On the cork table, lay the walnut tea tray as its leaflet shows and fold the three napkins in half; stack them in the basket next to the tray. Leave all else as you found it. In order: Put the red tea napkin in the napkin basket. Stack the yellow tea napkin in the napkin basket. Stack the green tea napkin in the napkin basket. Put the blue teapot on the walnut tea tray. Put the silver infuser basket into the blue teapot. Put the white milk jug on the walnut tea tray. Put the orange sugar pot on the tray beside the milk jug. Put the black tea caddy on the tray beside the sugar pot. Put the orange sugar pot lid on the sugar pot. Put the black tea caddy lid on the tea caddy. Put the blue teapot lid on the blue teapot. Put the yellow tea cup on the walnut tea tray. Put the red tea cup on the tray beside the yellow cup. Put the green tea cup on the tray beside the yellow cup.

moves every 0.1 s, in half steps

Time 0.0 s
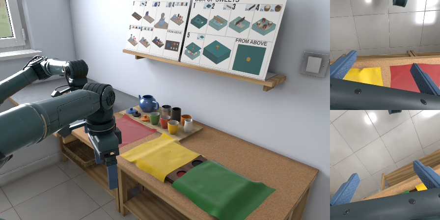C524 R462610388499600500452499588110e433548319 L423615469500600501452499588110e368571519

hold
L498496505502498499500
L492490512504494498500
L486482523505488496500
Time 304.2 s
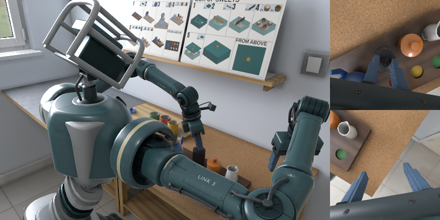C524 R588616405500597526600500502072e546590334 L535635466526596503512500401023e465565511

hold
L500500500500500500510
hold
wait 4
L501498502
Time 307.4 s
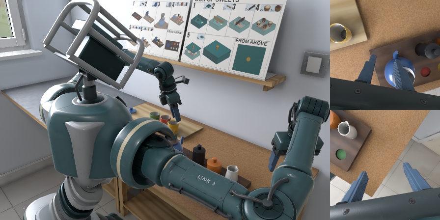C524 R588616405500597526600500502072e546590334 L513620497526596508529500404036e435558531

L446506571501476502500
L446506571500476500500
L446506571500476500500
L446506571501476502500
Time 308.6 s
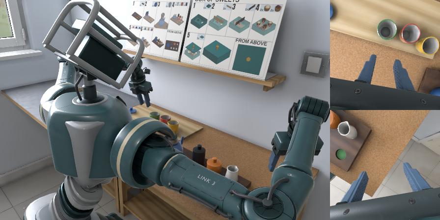C524 R588616405500597526600500502072e546590334 L474624546517596520577499436036e391569539

L446506571501476502500
L445506570501476502500
L445506570500474500500
L446508571500474500500
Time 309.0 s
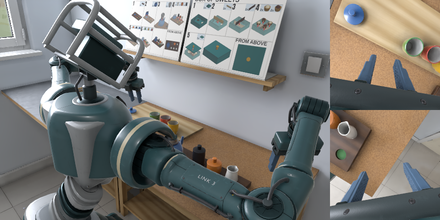C524 R588616405500597526600500502072e546590334 L462626562513597523588499452036e381574537

L450512572500478500500
L462524573500486500500
L473534573
L481542572e506508504
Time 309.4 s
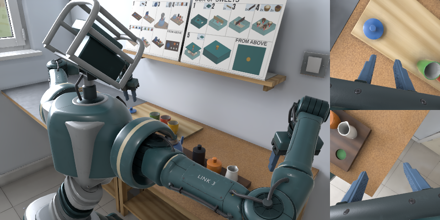C524 R588616405500597526600500502072e546590334 L454632578511597523592499460036e378578537

L483544571
L487540565
L490536557
L492526543
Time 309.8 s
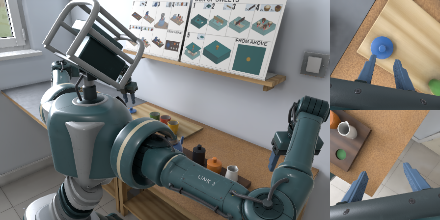C524 R588616405500597526600500502072e546590334 L450641592510597523592500460036e381580539

L495518528
L497508514
hold
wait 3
L500502500
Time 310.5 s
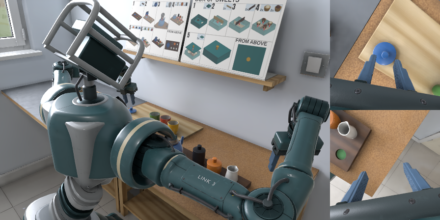C524 R588616405500597526600500502072e546590334 L449642594511597524591500460036e382581539

L501504502
L501508502
L503510501
L503510501500498500497
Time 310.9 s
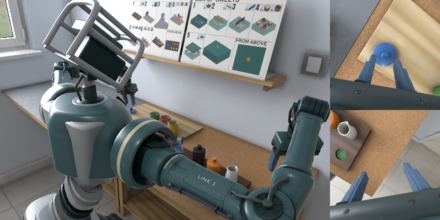C524 R588616405500597526600500502072e546590334 L450644595511597524591500460036e382581539

L501512502
L501512502
L501512502
L501510502
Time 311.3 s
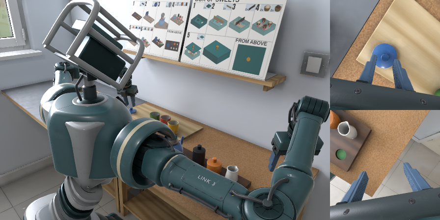C524 R588616405500597526600500502072e546590334 L450646595510597524592500460033e383582540

L501510502
L502512504
L502512504
L503510501
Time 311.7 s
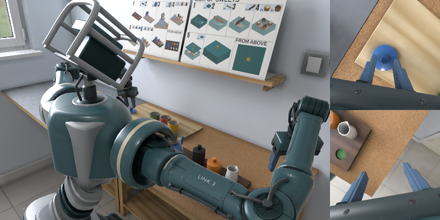C524 R588616405500597526600500502072e546590334 L450648596510597524592500460033e384583540

L503510501500500500497
L501510502500500500497
L501512502
L501510502
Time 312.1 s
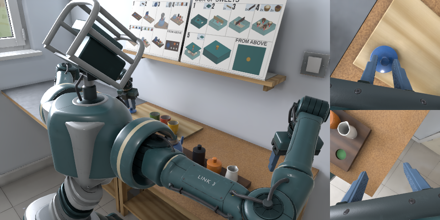C524 R588616405500597526600500502072e546590334 L451651596510597524592500460030e385583541

L501506502
hold
L502502499
hold
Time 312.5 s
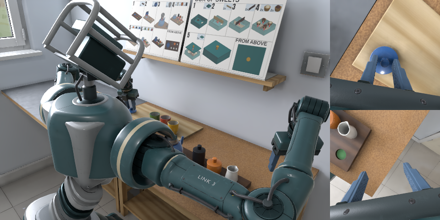C524 R588616405500597526600500502072e546590334 L451652596510597524592500460030e385583541

L500500500
L500500500500500500491
hold
hold
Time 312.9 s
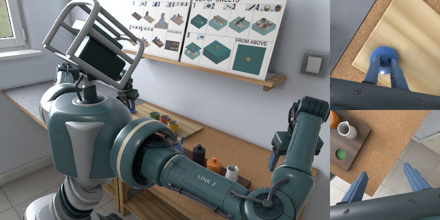C524 R588616405500597526600500502072e546590334 L451652596510597524592500460021e385584541

hold
L500500500500500500492
hold
hold
hold
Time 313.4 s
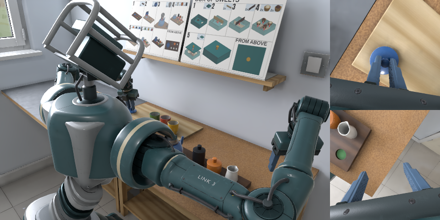C524 R588616405500597526600500502072e546590334 L451652596510597524592500460017e385584541

L500500500500500500492
L500500500500500500492
L500500500500500500492
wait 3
L500488500
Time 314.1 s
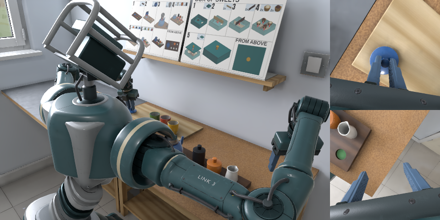C524 R588616405500597526600500502072e546590334 L451652596510597524592500460016e385584541

L501474497
L502460495
L501448493e496478495
L502438488
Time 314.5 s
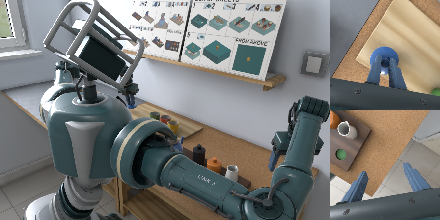C524 R588616405500597526600500502072e546590334 L451642595511597524592500460016e384581540

L505436482
L512448468501506502500
L519460453501512502500
L522470440500514500500
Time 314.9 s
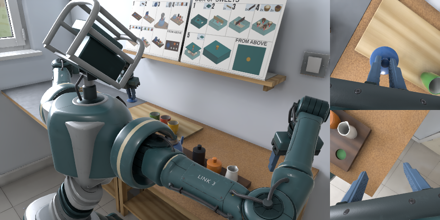C524 R588616405500597526600500502072e546590334 L454632588511597524590501456016e382577539

L527474436500516500500
L528476433500516500500
L528476433500516500500
L526476434498514501500e503484497
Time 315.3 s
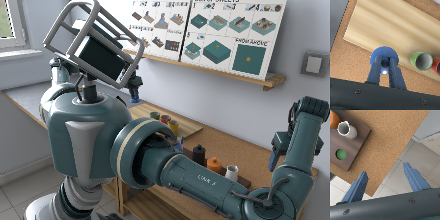C524 R588616405500597526600500502072e546590334 L461626572514596522583501445016e381576538

L526476434498514501500e507480497
L526476434500516500500e507482497
L526476434500516500500
L528478433498516501500
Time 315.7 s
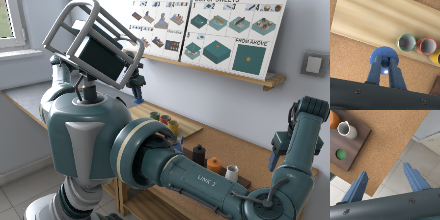C524 R588616405500597526600500502072e546591334 L467620557516596521576501435016e383571537

L528480433498516501500
L530486433500514500500
L530492434500514500500
L532498434499516498500
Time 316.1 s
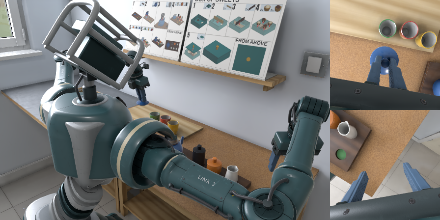C524 R588616405500597526600500502072e546590334 L474618543518597518568501427016e388568538

L533500431499516498500e532478499
L533500431498516501500e537474499
L531498432498516501500e540478498
L532500434500516500500
